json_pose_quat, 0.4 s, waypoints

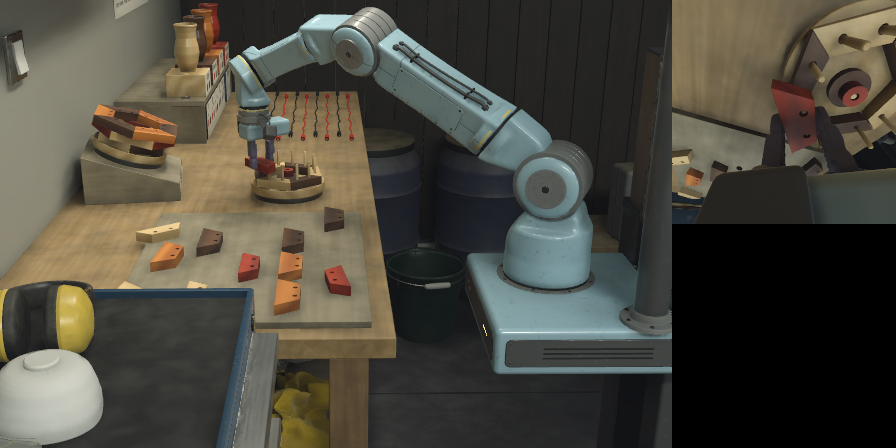R 594 -380 83, -1 0 -100, -79 -61 0, 30. Camera 429 1436 603, 0 -94 -34, -100 0 0
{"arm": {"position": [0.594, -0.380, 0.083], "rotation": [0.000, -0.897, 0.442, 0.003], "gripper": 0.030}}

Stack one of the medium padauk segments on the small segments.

{"arm": {"position": [0.594, -0.380, 0.073], "gripper": 0.001}}
